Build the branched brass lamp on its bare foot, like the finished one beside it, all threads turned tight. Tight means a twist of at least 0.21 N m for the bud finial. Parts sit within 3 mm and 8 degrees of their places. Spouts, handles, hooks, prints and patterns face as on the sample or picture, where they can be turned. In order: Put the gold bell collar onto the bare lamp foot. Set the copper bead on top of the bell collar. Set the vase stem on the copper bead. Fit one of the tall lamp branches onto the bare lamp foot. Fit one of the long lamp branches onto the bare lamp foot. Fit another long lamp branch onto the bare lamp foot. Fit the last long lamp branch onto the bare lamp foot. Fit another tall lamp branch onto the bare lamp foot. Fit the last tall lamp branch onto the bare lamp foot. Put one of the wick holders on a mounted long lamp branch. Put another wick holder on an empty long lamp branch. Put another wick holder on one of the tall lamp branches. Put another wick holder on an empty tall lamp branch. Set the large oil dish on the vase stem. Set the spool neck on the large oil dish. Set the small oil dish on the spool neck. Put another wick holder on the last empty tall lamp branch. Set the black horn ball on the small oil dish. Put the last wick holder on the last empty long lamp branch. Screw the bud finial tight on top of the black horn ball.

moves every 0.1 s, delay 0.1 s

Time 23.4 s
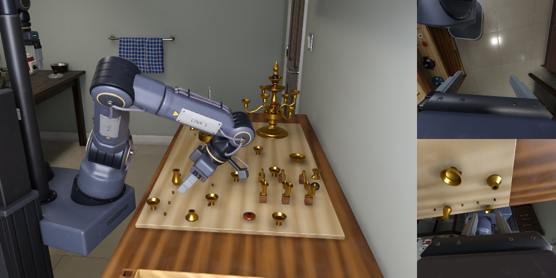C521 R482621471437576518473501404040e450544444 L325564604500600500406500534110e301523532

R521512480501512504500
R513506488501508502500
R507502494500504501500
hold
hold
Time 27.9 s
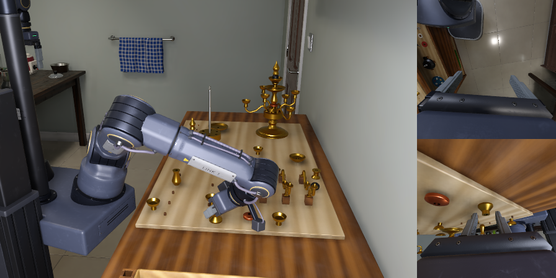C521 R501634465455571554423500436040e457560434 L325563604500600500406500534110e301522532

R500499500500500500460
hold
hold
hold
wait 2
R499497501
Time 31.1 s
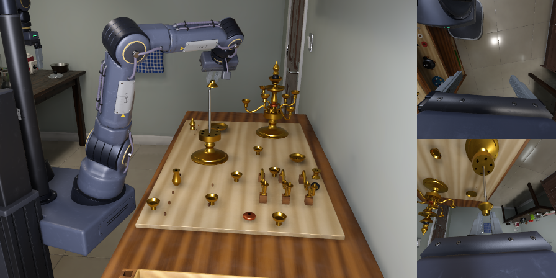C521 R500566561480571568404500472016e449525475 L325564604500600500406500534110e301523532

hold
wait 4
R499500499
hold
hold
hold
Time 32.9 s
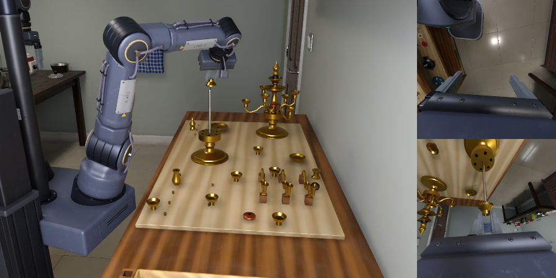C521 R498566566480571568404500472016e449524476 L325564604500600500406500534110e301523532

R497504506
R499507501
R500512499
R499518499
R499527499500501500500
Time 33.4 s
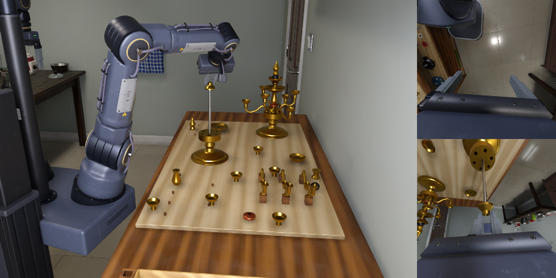C521 R498570569480571568404500472016e450524478 L325564604500600500406500534110e301523532

R500535499
R500540499
R500542499
R499542499
R499541499
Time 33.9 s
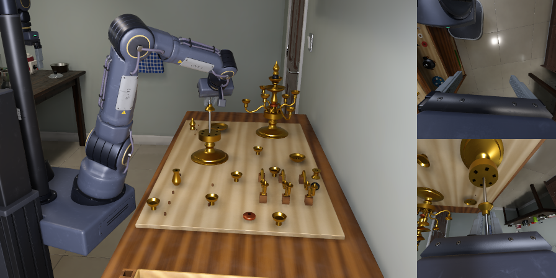C521 R498591569481570568404500473016e451523482 L325564604500600500406500534110e301523532

R500539499
R500534499
R500525499
R500515499
R499507499
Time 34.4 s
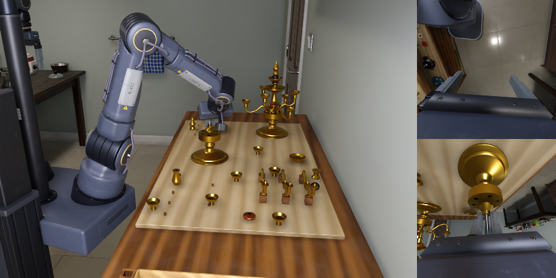C521 R498609569481571568404500473016e454522495 L325564604500600500406500534110e301523532

R499502499
hold
hold
R499500499500500500514
hold
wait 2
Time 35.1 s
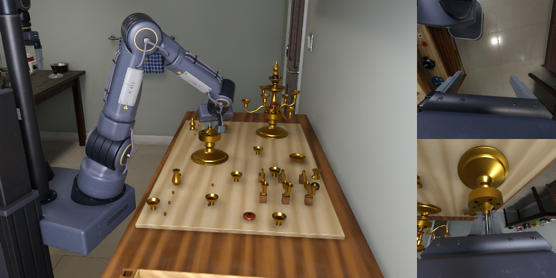C521 R498610568481571568404500473023e454522496 L325564604500600500406500534110e301523532

hold
hold
R501495493
R505488481499500500500
R508488468498502499500
R510497458497503499500
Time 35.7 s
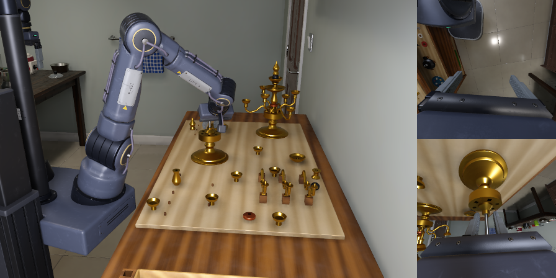C521 R499608565481571568404500473030e454522493 L325564604500600500406500534110e301523532

R511506452496505499500
R511511450495505499500
R511512448495505499500
R511513448495505499500e498500495
R512513448495506500500e501500501
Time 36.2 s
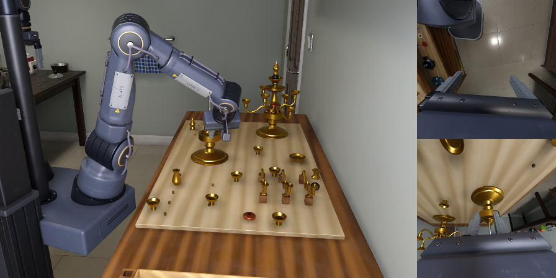C521 R505611540488576564402500481030e450522484 L325564604500600500406500534110e301523532

R512512449496506500500e505499511
R512513448496505499500e512499527
R511512450497505499500e525503546
R511512451499506500500e538512551
R512512451500506500500e546521539
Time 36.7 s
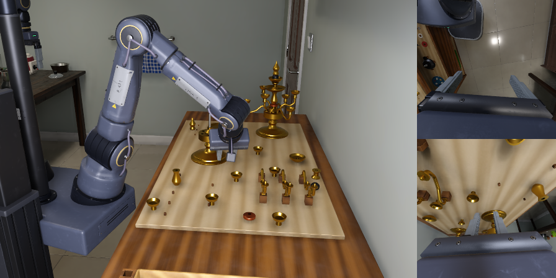C521 R511617512495580560400500492030e455523495 L325563604500600500406500534110e301523532

R512513450501505500500
R512512450503505500500
R511511449504506500500
R510511450504506500500
R510511450504506500500
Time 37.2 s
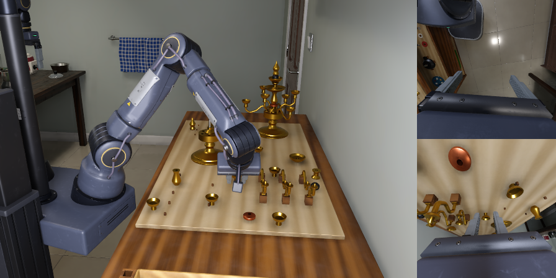C521 R518624486501578563400500502030e481537504 L325564604500600500406500534110e301523532

R511511451505506499500
R509509458505505499526e516524462
R507507465504505499500e505515463
R505504476503505499500e500508473
R502502487e499504485
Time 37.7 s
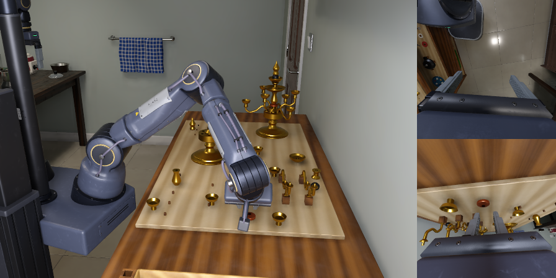C521 R524629462508572569401500511035e493553487 L326563604500600500406500534110e301523532

R501500495e498500493
hold
R499499500
hold
hold
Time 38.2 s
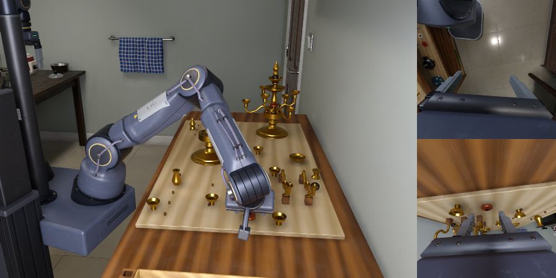C521 R525630459510571570401500514056e493554482 L325563604500600500406500534110e301523532

hold
hold
R499499501
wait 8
R501507510
R502514519
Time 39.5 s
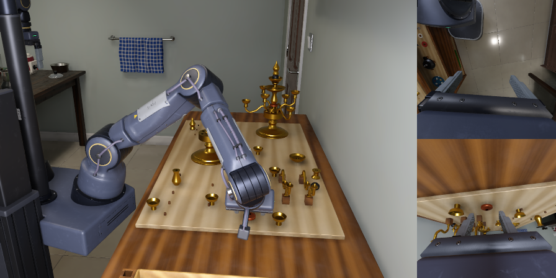C521 R525630459510571570401500514056e492553483 L325563604500600500406500534110e301523532

R501516521
R500513515
R500508509
R500503503
R500501501
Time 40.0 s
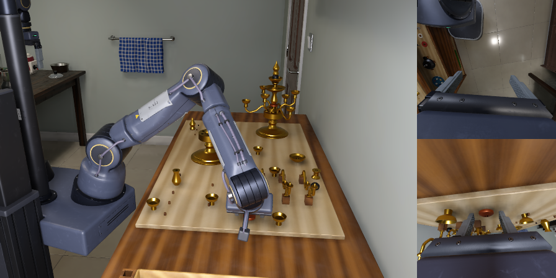C521 R526637467510571570401500514056e493553486 L325563604500600500406500534110e301523532

hold
hold
R499499500500500500460
R499499500500500500460
R499499500500500500460
R499499500500500500460
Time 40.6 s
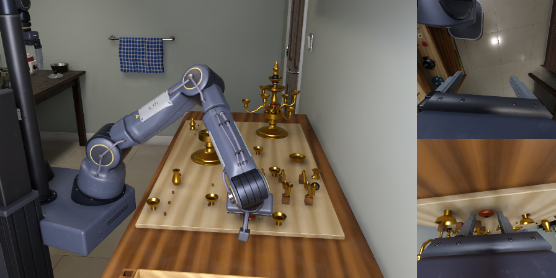C521 R526638468510571570401500514042e494553487 L325563604500600500406500534110e301523532

R499499500500500500465
hold
R499497501
R498486504
R497473510500498500500
R493467522500494500500
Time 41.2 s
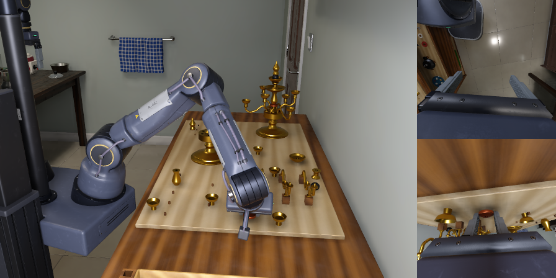C521 R526635468510571570401500514033e492552487 L326563604500600500406500534110e301523532

R490468534500492500500
R489469542500490500500
R488469545501489500500
R488470545501489500500
R488469546500489500500
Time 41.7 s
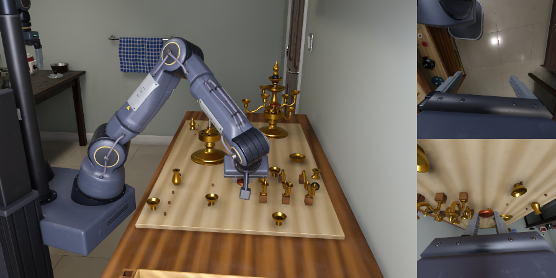C521 R521619487499571570400500499033e478536495 L325564604500600500406500534110e301523532

R488469546500489500500
R488469546501489500500
R488469546501489500500
R489470544500489500500
R488468546500489500500
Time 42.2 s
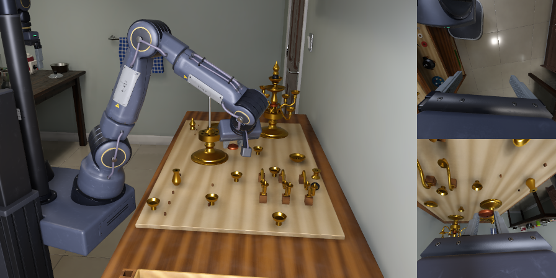C521 R515603512485571569402500478033e458524494 L325564604500600500406500534110e301523532

R488469545501489500500
R488469545501489500500
R489469546500489500500
R489469545500489500500
R488470544501489500500
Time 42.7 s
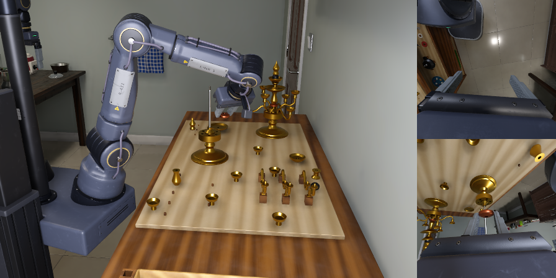C521 R508586537471571564409500458033e451522489 L325564604500600500406500534110e301523532

R488470544501489500500
R489472541501489500500
R491476534501490500500
R493483524501491501500
R495490513501494501500
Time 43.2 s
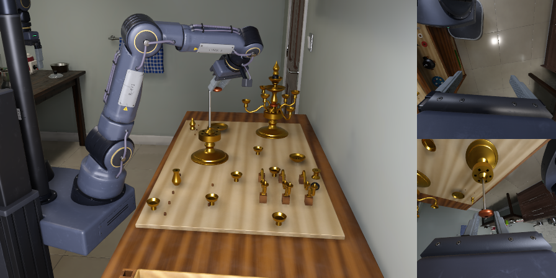C521 R503571559458571557419500441033e456523494 L325564604500600500406500534110e301523532

R498495506500497500500
hold
hold
hold
hold
hold
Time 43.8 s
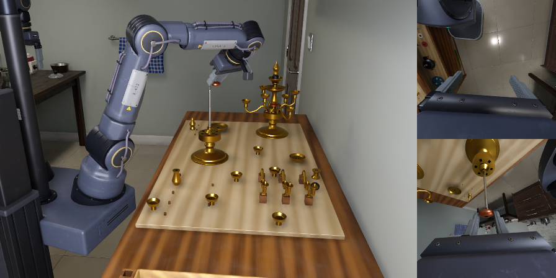C521 R502569563455571554423500436033e458524497 L325564604500600500406500534110e301523532

R499499498
hold
R499499498
hold
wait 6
R494500506
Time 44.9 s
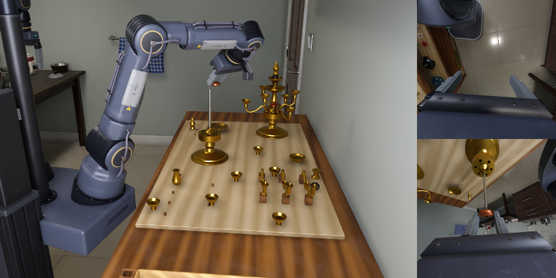C521 R501569562455571554423500436033e457524497 L325564604500600500406500534110e301523532

R489500512
R488500513
R490501510
R494503505
R498505501
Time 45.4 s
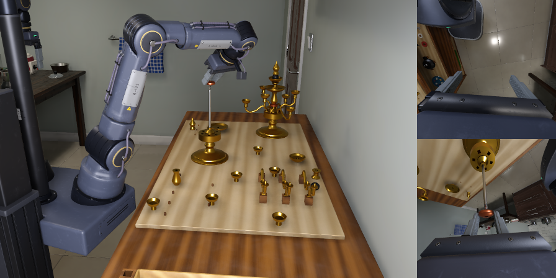C521 R497569568455571554423500436033e456523496 L325564604500600500406500534110e301523532

R499508500
R499513499
R499521499
R500529499
R500535499
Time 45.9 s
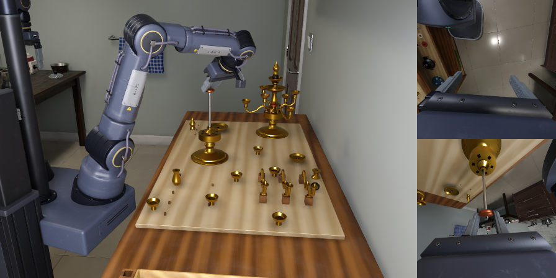C521 R497578568455571554423500436033e457523496 L325564604500600500406500534110e301523532

R500537499
R500539499
R500539499
R499536499
R499532499
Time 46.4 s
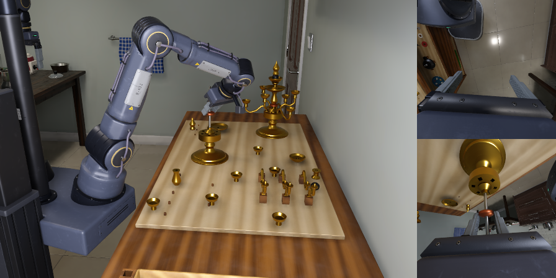C521 R497599568455571554423500436033e461525501 L325564604500600500406500534110e301523532

R499523499
R500514499
R500506499
R500502499
hold
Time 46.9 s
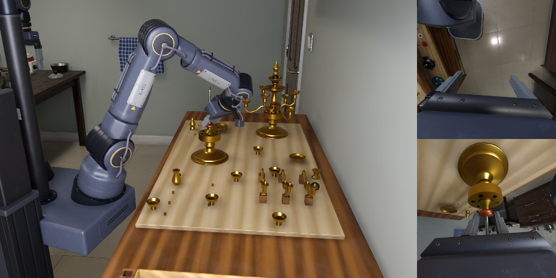C521 R497608568455571554423500436033e464526504 L325564604500600500406500534110e301523532

hold
R499500499500500500513 L518509488500497500460
L537517477500494500460
L544520472500493500460
L545521472499492500460
L545521472499492500463
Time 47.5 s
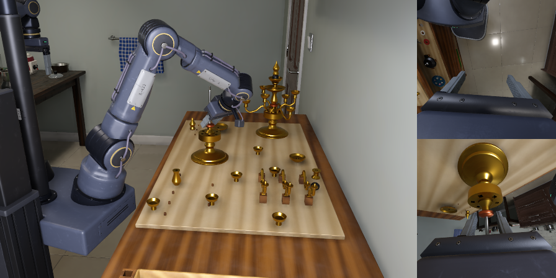C521 R497608568455571554423500436046e464527504 L338570597500600500404500528089e300523530

R500498497 L544521473499493499500
R505490488 L544521472499493499500
R508482478499500499500 L545521472499493499500
R504483469498500498500 L545521472500492499500
R498488464498500498500 L544521472500492500500
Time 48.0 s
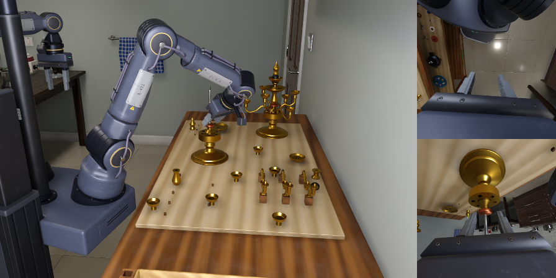C521 R499604564455571554423500436046e463526502 L363581583499600498401500514052e300523536

R494492461497500498500 L544521472499493500500
R493493459496500497500 L545521472498493499500
R492494460497499497500 L544520473496493499500
R492494458497499497500 L545521472494492499500
R492494459496500498500 L546521471493492499500
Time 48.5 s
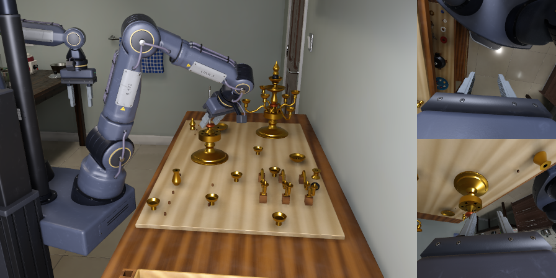C521 R497600543459576550423501436046e453522491 L387593568499600496400499500052e311522556

R492494459496500498500 L545521471493493499500
R492494459496500497500 L545521472493493498500
R492494459496499497500 L546521471492492498500
R492494460497499498500 L545520471490492498500
R492494459497500498500 L546520471488492497500e546516519
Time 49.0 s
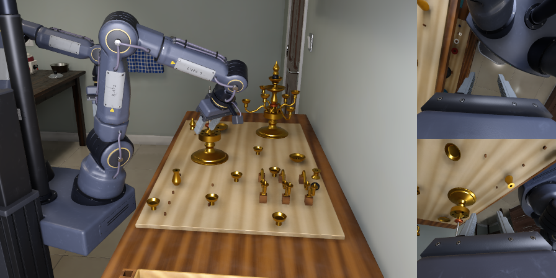C521 R493597521463581545423500436046e443521482 L411604553502599483401499486052e336526572

R492494460496500497500 L546520472488493496500
R492493460496500497500e484501489 L545520472487493496500
R492493459496500497500 L546520470486492496500
R492494459496500497500 L547519471487492495500
R492494460496499497500 L546519472487493495500
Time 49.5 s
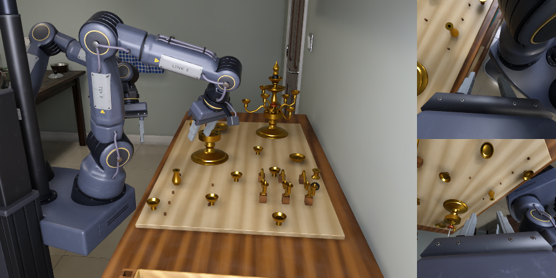C521 R490594499467586540423500436046e434521477 L437616537510592461404499472052e360536580

R491493459497499498500 L547519472487492495500e538529506
R492494460497500498500 L546519473488492494500e536530505
R492494459496500497500 L545518474488492493500
R492494462496500497500 L539515478488493494500
R493494467497500498500 L530510484489493494500
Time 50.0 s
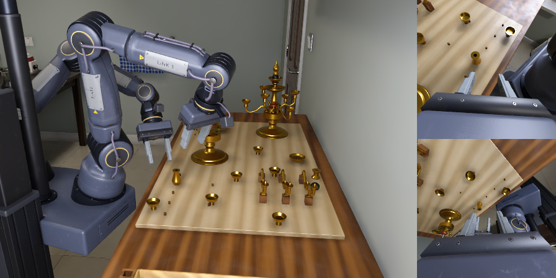C521 R486591477472590534423500436046e428521475 L461626522524579444409499460052e380550582

R495496478498500499500 L518506491493495495500
R497498488 L508503497
R498499495 L503500500499499499500
hold
hold
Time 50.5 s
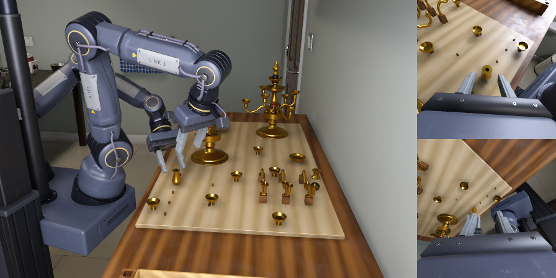C521 R485589466474591532423500436046e428521475 L471629517532571438412500453052e385558583

hold
L499500500
hold
R498499501 L498500500
hold
L498499500
hold
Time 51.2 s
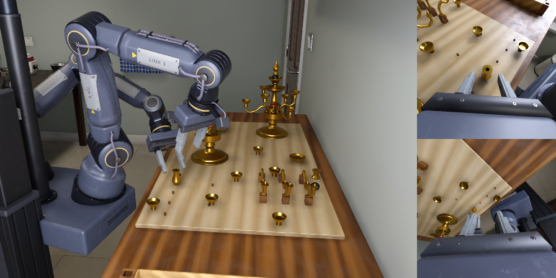C521 R484589467474591531423500436046e428521475 L470629517533571438412500453052e385558583

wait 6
L502508493
L505516486
L506517485
L505512489
L502507493
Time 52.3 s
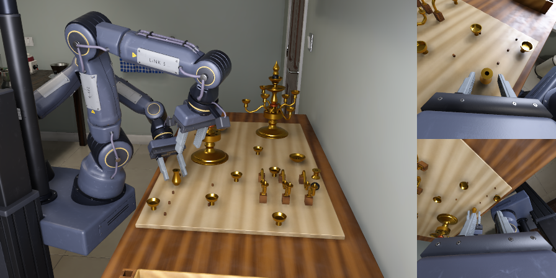C521 R485589467474591531423500436046e428521475 L473635513533571438412499453052e389561581

L500503497
hold
hold
L499499500500500499460
L499499499500500499460
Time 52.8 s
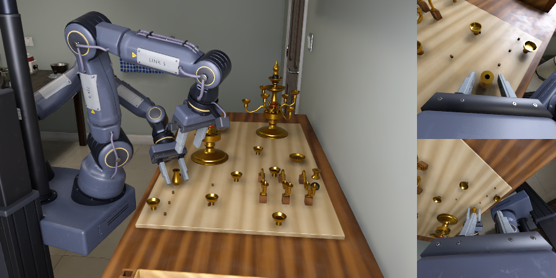C521 R484589467474591531423500436046e428521475 L473637511533571438412500453052e391562580

L499499499500500500460
hold
L499499500500500500462
hold
hold
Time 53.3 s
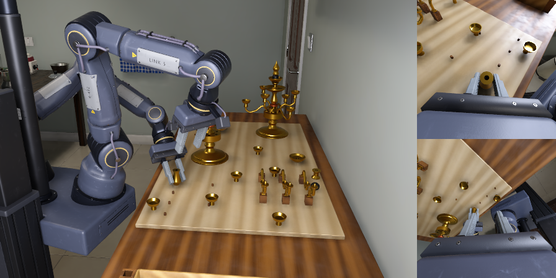C521 R484589467474591531423500436046e428521475 L474636511533571438412500453030e391562580

L499495500
L499489501
L499480502500499500500
L501474505500498500500e492489500
L504468514500494500500
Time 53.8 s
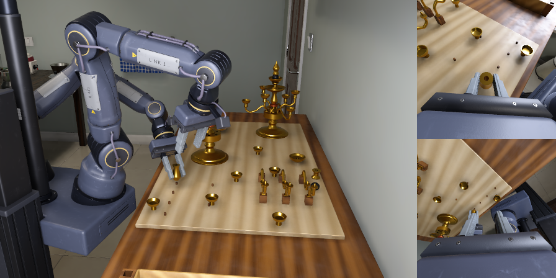C521 R485589467474591531423500436046e428521475 L474631511534571438412500452030e390559579

L508465524500491500500
L510462530500488500500
L510461533500487500500
L510462534500486499500
L511461535500486499500
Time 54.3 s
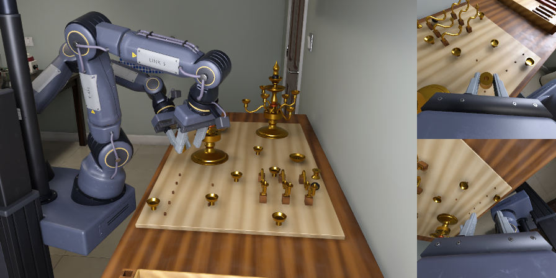C521 R484589467474591531423500436046e428521475 L479612526545571446423500436029e381549579

L511462535500486500500
L511462535500486500500
L511461535500486500500e491490494
L510461535500486500500e494492494
L510461536500486500500
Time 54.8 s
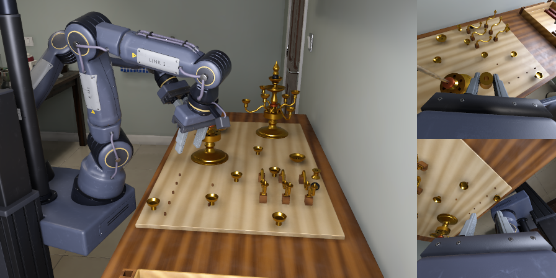C521 R484589467474591531423500436046e428521475 L485592545557571459442500418029e374541576

R499499500 L511461535500486499500
L510463533500486499500
L509465532501486500500
L506472526501487500500
L505480518500488500500
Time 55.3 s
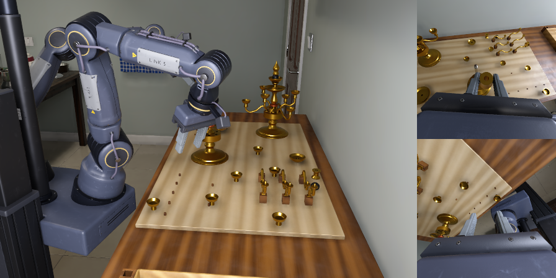C521 R485589467474591531423500436046e428521475 L491572564566571476466500406029e374538571

L502488511500492499500
L501494505500496499500
L499497502
hold
hold
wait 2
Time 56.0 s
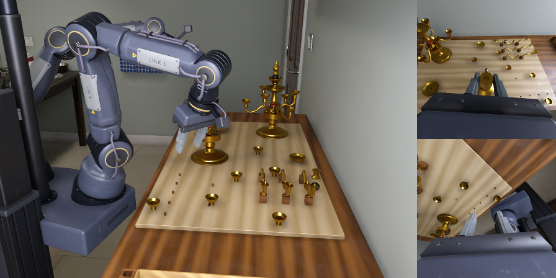C521 R485589467474591531423500436046e428521475 L492568568569571482475500403029e374537568

L498498499
hold
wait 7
L507499498501500501500
L516499496502500501500
L519500494503500501500
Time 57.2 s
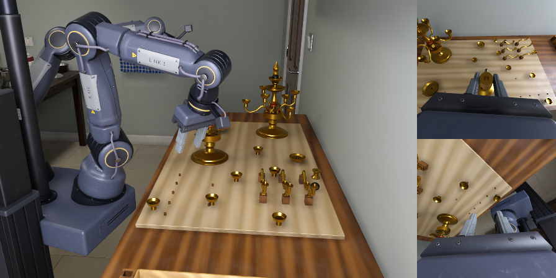C521 R484589467474591531423500436046e428521475 L493567568568571483475500403029e376538568

L516500495503499501500
L511501496
L506502498501500500500
L502505499
L500507499
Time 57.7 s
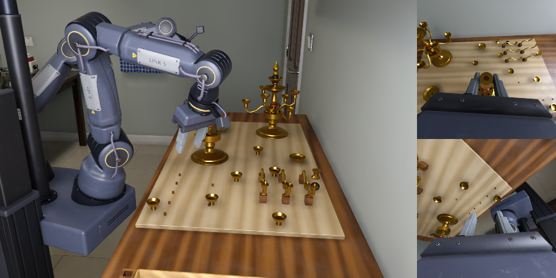C521 R485589467474591531423500436046e428521475 L501569566567573486476503403029e386544563

L498514500
L498520500
L498529500
L499535499
L499538500e498504511
